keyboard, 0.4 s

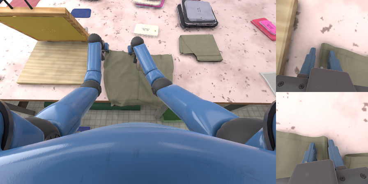R -37 687 641, -15 87 48, 98 5 22, 30. L -257 688 660, 0 88 47, 100 0 0, 30. Base. Head 0 66. Camera 714, 0 91 41, 100 0 0

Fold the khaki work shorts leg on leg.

R> d7 r32 s10 L> a4 r34 s11
